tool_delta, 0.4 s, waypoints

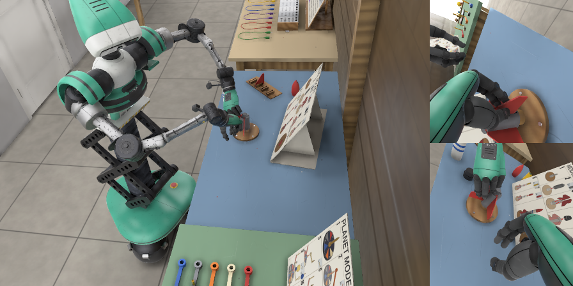R -42 1049 1207, 1 100 0, 61 0 79, 23, tips 15 28 124, 24 66 126, 6 66 126, -10 40 66, -22 39 59. L -9 1115 1393, 41 90 -12, 27 0 96, 0, tips 15 -40 124, 24 -54 125, 6 -53 125, -10 -43 56, -22 -42 51. Base. Camera 1193, -7 67 74, 99 10 0

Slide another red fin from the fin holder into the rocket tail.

R500500500t500500500i500500500m500500500r500500500l501500499 L503500507t501489496i498505498m500505498r500500500l501501501 B500500500
